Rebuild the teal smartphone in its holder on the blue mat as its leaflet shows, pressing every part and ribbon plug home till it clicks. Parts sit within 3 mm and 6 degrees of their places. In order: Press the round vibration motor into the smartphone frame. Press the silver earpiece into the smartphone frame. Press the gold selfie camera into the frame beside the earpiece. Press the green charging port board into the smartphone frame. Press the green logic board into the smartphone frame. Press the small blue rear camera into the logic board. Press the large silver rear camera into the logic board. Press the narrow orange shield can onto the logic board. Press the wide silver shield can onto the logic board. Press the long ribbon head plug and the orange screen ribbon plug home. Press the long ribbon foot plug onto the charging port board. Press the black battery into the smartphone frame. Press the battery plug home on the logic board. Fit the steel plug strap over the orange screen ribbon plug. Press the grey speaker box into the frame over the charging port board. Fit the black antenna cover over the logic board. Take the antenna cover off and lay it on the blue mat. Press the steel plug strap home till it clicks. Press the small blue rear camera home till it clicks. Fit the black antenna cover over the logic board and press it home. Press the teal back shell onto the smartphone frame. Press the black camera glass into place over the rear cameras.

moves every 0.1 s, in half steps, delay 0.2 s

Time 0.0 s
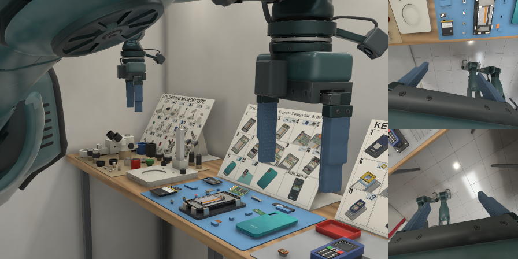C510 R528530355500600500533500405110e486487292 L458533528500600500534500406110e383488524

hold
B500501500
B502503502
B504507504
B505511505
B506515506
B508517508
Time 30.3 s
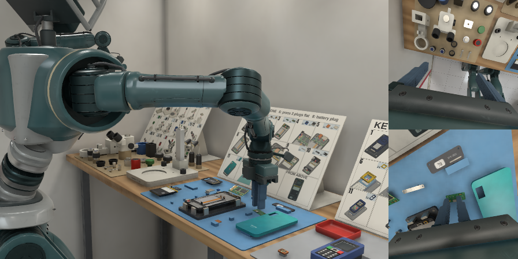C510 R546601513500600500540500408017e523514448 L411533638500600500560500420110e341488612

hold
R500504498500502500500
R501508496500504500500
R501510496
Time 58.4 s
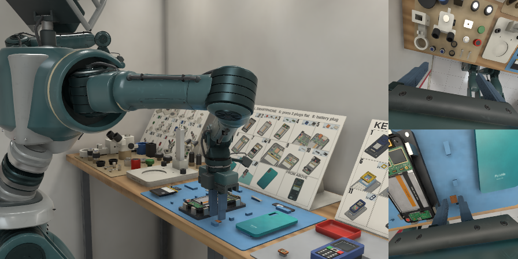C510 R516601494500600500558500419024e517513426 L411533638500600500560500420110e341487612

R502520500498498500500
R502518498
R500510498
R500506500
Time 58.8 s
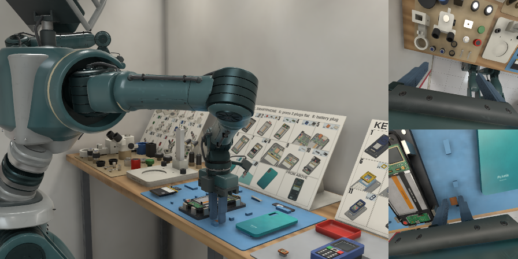C510 R517604494500600499559499419024e518514427 L411533638500600500560500420110e341487612

hold
hold
R500504500500500502488
hold
hold
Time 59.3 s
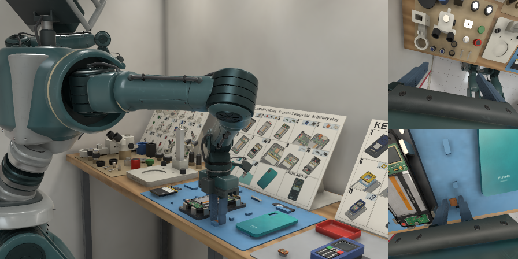C510 R517604494500600499559500419024e518514427 L411533638500600500560500420110e341487612

hold
hold
hold
R501478506
R504452517
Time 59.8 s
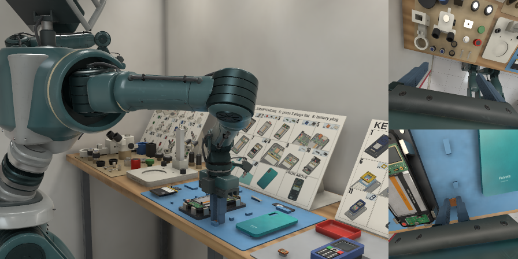C510 R517604495499600499559500419016e518514427 L411533638500600500560500420110e341488612

R511440545500500498500
R517446571
R525462593500500500500
R526480604e525482602
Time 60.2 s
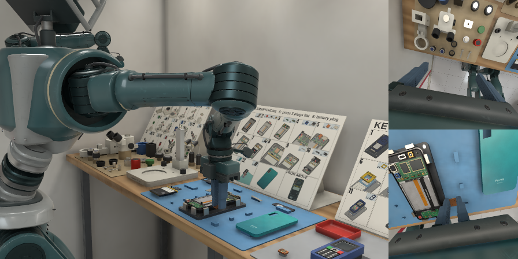C510 R519593504500600499559500419016e520510433 L411533638500600500560500420110e341487612

R524496597
R521506582
R513516552
R506518528
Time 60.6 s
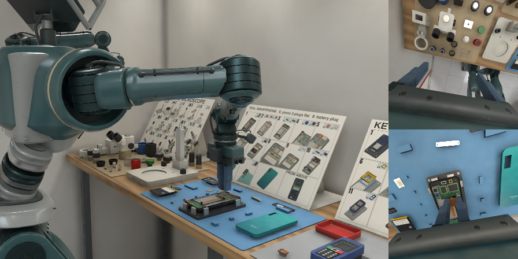C510 R524591525500600499559500419016e524509454 L411533638500600500560500420110e341487612

R502520511
R502520502
R500518498
R500512498
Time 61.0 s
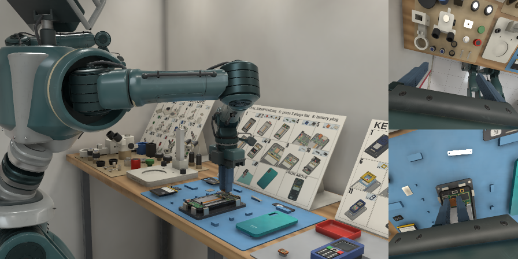C510 R524595529500600500559500419016e524511458 L411533638500600500560500420110e341487612

hold
hold
hold
R500500500500500500510
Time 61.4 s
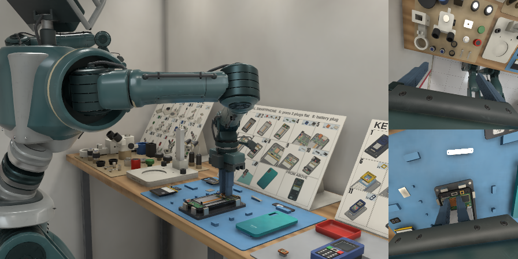C510 R524596529500600500559500419016e524512458 L411533638500600500560500420110e341487612

R500500500500500500505
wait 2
R500498500
R500494500
R500492500
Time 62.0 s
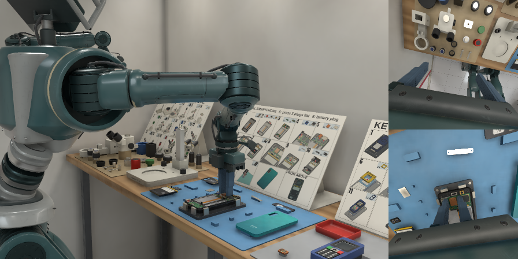C510 R524596529500600500559500419021e524512458 L411533638500600500560500420110e341487612

R498492498
R498496498500500500479
R498502498
R498506498
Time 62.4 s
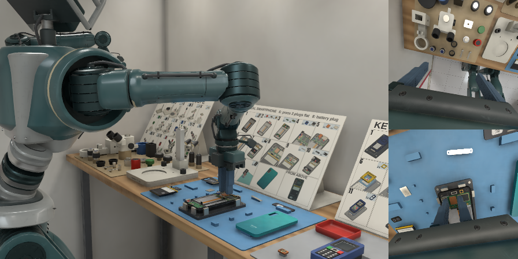C510 R524595529500600500559500419021e524511458 L411533638500600500560500420110e341487612

R500508498
R500512500
R500516500
R500520500
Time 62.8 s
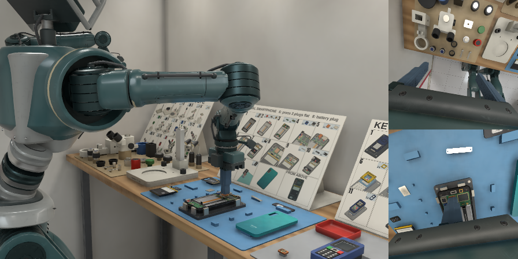C510 R524596528500600500559500419000e524512458 L411533638500600500560500420110e341487612

R500528500
R500532500500500502500
hold
hold
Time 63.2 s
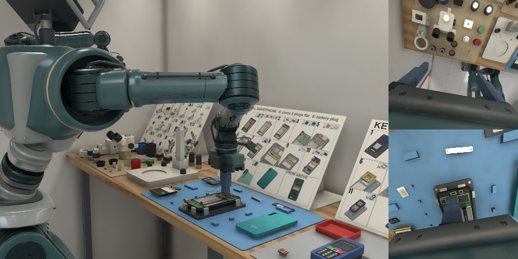C510 R524597528501600500559500419000e524513458 L411533637500600500560500420110e341487612

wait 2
R500522500
R500510500
R500498500
R500486502500504500500
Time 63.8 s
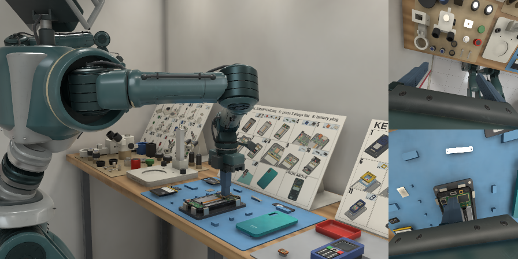C510 R524597528500600500559500419000e524513458 L411533637500600500560500420110e341487612

R495476511500516500500
R493474523500532500534
R490480537500550498500e499488534
R485486548500564500500e497488542
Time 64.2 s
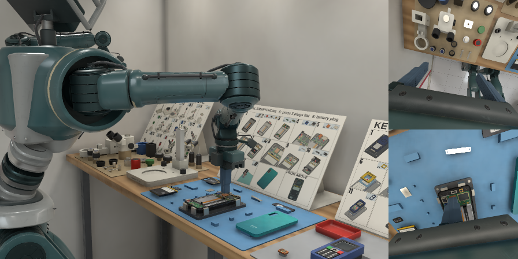C510 R523593530499600500552500414000e524511460 L411533638500600500560500420110e341487612

R484496556500574500500e495494552
R483504560500580500500
R481514561500584500500
R481522559500584500500
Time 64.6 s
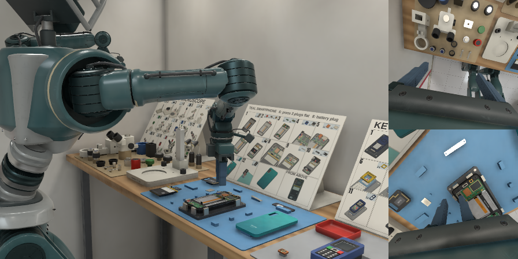C510 R520591541500600500503500400034e523510471 L411533638500600500560500420110e341487612

R484530556500578498500
R485534550502570498500
R487532540502556500500
R492522529500540500500
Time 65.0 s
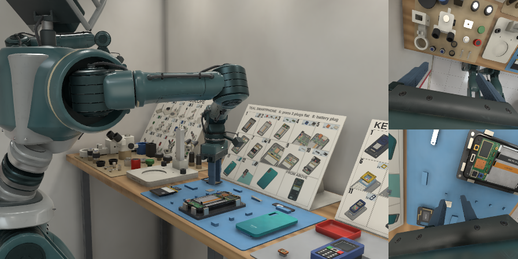C510 R516597554500600499445500416034e520515484 L411533638500600500560500420110e341487612

R497512516500522500500
R499504504
hold
hold
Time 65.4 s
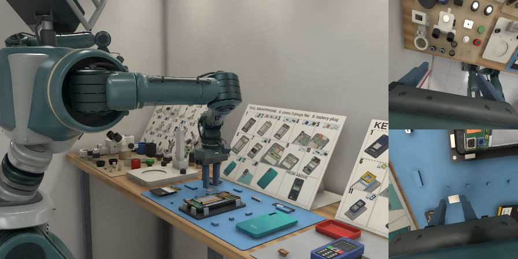C510 R514601559500600500426500433034e518517489 L411533638500600500560500420110e341487612

R498510500
R496520499
R498518500
R500510500
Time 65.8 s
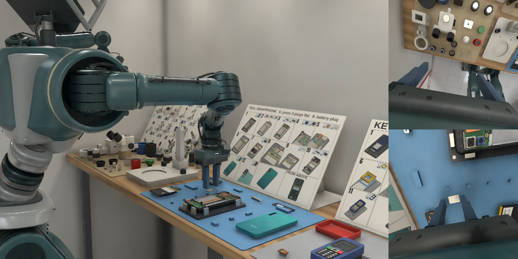C510 R514602559500600500426500433034e518519489 L411533638500600500560500420110e341487612

R500506500
hold
R500504500500500500488
hold
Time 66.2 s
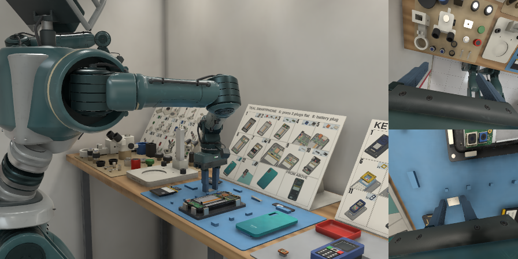C510 R514604559500600500426500433034e518519489 L411533638500600500560500420110e341487612

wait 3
R500504498500500500496
hold
hold
R501490496500498500500e502488502
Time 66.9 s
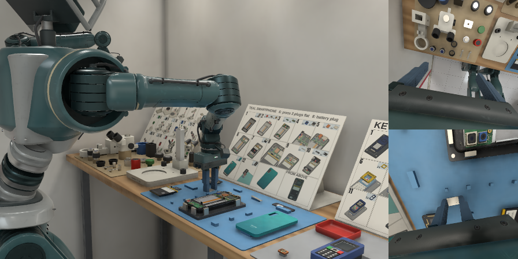C510 R514604559500600500426500433026e518519489 L411533638500600500560500420110e341487612

R504476493500494500500
R505466485500482500500
R509466475500468500500
R514470462500454500500
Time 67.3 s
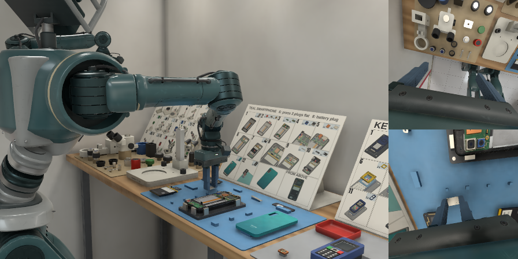C510 R514599557500600500430500428026e519515487 L411533638500600500560500420110e341488612

R519474449500440500500
R524478438500426502500
R525482432500418502500
R526488428498414500500e511488433
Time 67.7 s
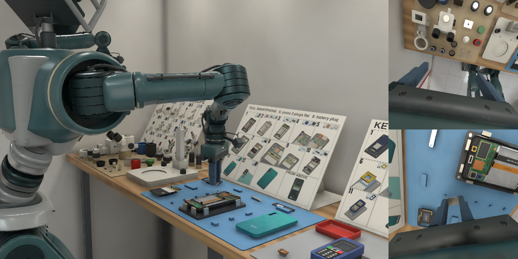C510 R519593546500600501469500405026e522512475 L411533638500600500560500420110e341488612

R526492430498416500500e507490432
R524498436500422500500e503492439
R521504443500432500500e501502449
R515506458500446500500e500504463
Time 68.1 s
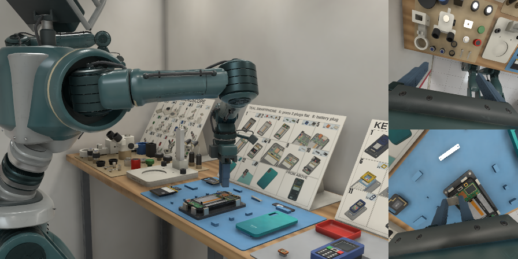C510 R525592531499600500530500405026e524510460 L411533638500600500560500420110e341488612

R511512470500462500500
R508518481500478500500
R504520491498490500500
R501516496498496500500
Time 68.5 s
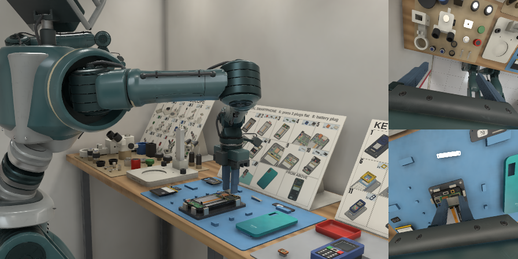C510 R527594524499600500558501419026e524511453 L411533638500600500560500420110e341487612

R500512500
hold
hold
hold
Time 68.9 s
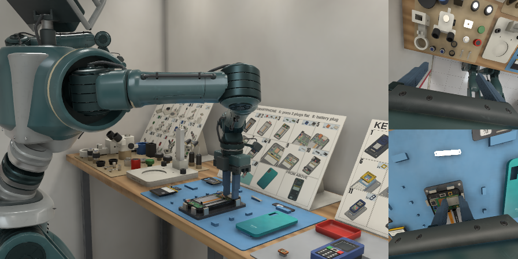C510 R528597523499600499560500420026e524512454 L411533638500600500560500420110e341487612

R500500500500500500510
R500500500500500500505
hold
hold
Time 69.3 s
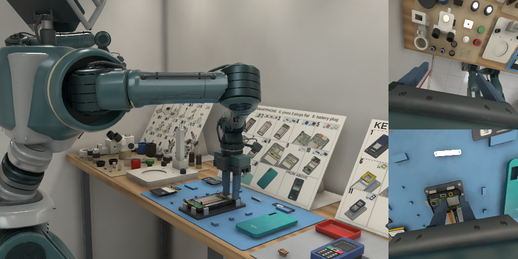C510 R528597523499600499560500420033e524512454 L411533638500600500560500420110e341487612

R500498500
R500492500
R500490500
R500494500
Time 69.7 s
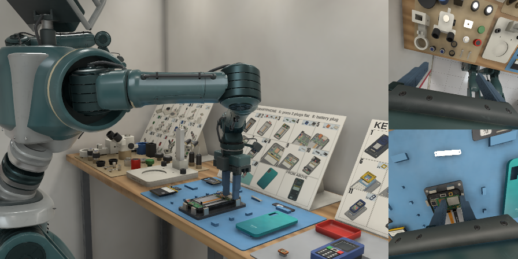C510 R528596523499600499559500420031e524512453 L411533638500600500560500420110e341487612

R500498500500502500469
hold
R500502500
hold
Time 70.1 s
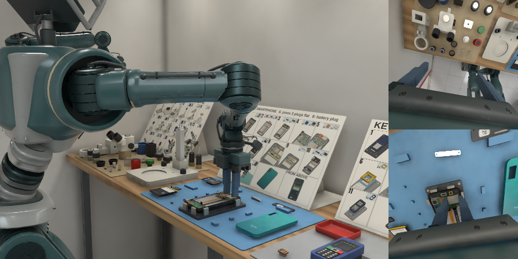C510 R528595524499600500559500419016e524512453 L411533638500600500560500420110e341487612

R500504500
R500506500
R500510498
R500514500
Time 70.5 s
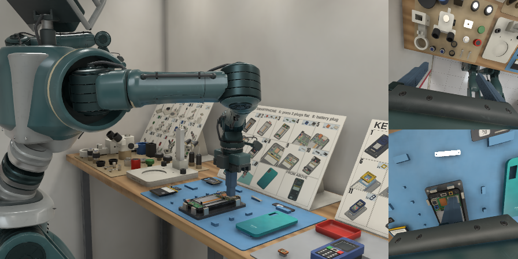C510 R528596524499600500559500419000e524512453 L411533638500600500560500420110e341487612

R500520500
R500530500
R500532500
hold
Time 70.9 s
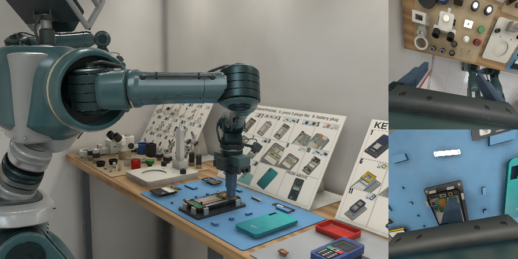C510 R528597523500600500559500419000e524513454 L411533637500600500560500420110e341487612

hold
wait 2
R500510500
R498488500
R489470495502502500500
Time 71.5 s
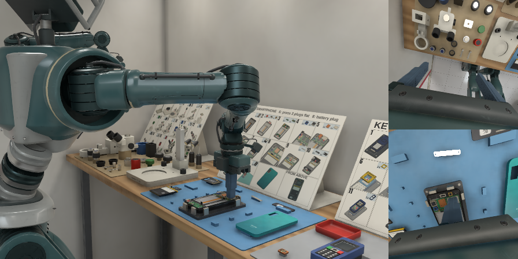C510 R528597523500600499559500419000e524513454 L411533637500600500560500420110e341487612

R477458491502502498510
R470472487500500498507
R466492488
R468510489500500502500e499496496
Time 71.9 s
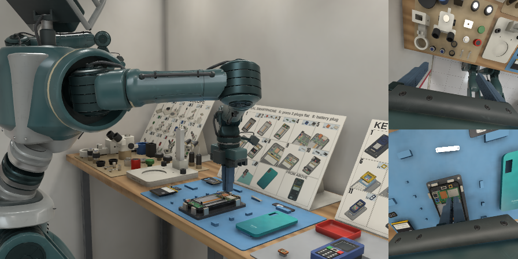C510 R523591522500600500558500419009e524510450 L411533638500600500560500420110e341487612

R473518490
R485522495
R497522497
R502516500
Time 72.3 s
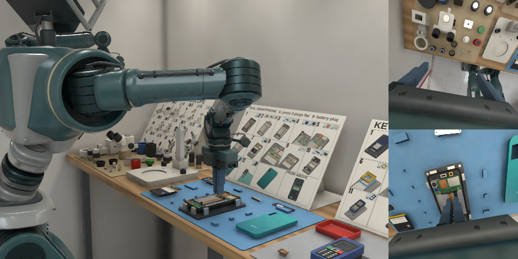C510 R518593520500600500558500419004e523510449 L411533638500600500560500420110e341487612

R505510503
R509504506
R512502509
R514500509
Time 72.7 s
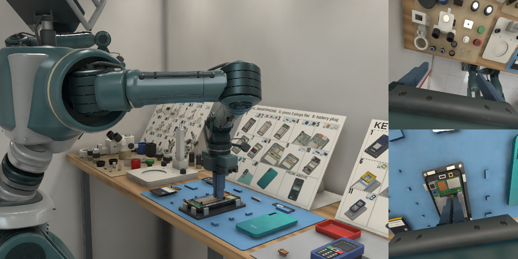C510 R519596520499600500558500419004e524511450 L411533638500600500560500420110e341487612

R514500509
R509504506
R503508503
R502516502
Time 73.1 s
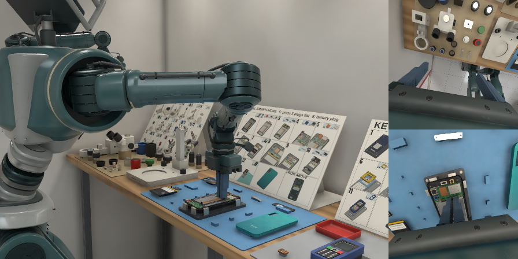C510 R521596522499600500558500419004e524512452 L411533638500600500560500420110e341487612

R500522500
R500522500
hold
hold
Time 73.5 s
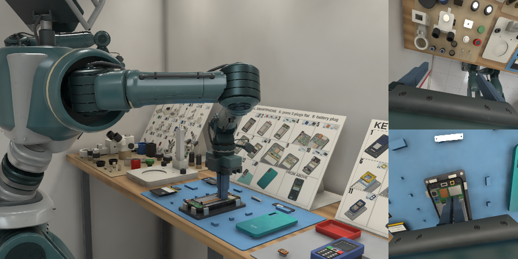C510 R522597522500600500558500419004e524512452 L411533637500600500560500420110e341487612

hold
R500506500
R498492498
R488488489
R472490478
